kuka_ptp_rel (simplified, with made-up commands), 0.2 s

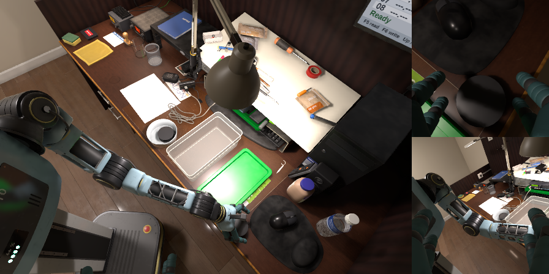R joints 36 29 -12 111 120 -89 70, 382 -63 473, -28 94 -19, 91 20 -38, 112, tips 19 -66 131, 19 66 131, -19 66 131, -19 -66 131. L joints 20 -7 -14 68 -8 -50 100, 624 89 47, 63 -9 -77, -15 -99 0, 85, tips 19 51 131, 19 -50 131, -19 -51 131, -19 51 131. Torso joints 752. Camera 507 -47 900, -4 51 -86, 100 6 -1

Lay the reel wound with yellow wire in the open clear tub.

R: PTP_REL {A1 -0.01, A2 0.01, A3 0.01, A4 0.05, A5 0.00, A6 0.02, A7 0.03}
L: PTP_REL {A1 0.68, A2 -0.22, A3 0.21, A4 -2.24, A5 -0.21, A6 1.54, A7 0.17}
L: GRIP(85.5)
